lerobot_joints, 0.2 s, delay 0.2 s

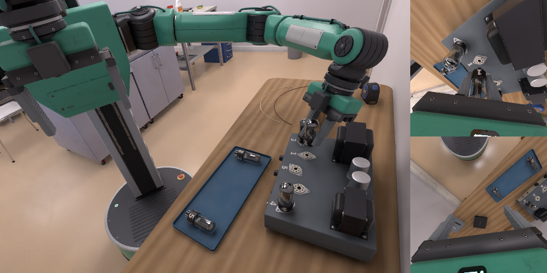R joints 111 9 -90 80 110 -97 72, 575 57 353, 0 0 -100, 0 100 0, 110. L joints 71 62 -68 72 102 -93 -84, 623 489 129, -6 -37 -93, 100 -6 -5, 31. Torso joints 610. Camera 942 134 506, -77 22 -60, 39 90 -18
{"right_j1.pos": 111.1, "right_j2.pos": 8.5, "right_j3.pos": -89.9, "right_j4.pos": 79.8, "right_j5.pos": 110.0, "right_j6.pos": -96.6, "right_j7.pos": 72.5, "right_grip.pos": 100, "left_j1.pos": 71.5, "left_j2.pos": 62.5, "left_j3.pos": -68.1, "left_j4.pos": 72.4, "left_j5.pos": 102.2, "left_j6.pos": -92.8, "left_j7.pos": -83.8, "left_grip.pos": 28, "t1.pos": 610.0}

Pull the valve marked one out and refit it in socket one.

{"right_j1.pos": 111.1, "right_j2.pos": 8.6, "right_j3.pos": -89.9, "right_j4.pos": 79.8, "right_j5.pos": 110.0, "right_j6.pos": -96.7, "right_j7.pos": 72.5, "right_grip.pos": 100, "left_j1.pos": 71.4, "left_j2.pos": 61.5, "left_j3.pos": -69.4, "left_j4.pos": 69.1, "left_j5.pos": 104.9, "left_j6.pos": -93.8, "left_j7.pos": -95.9, "left_grip.pos": 19, "t1.pos": 610.0}
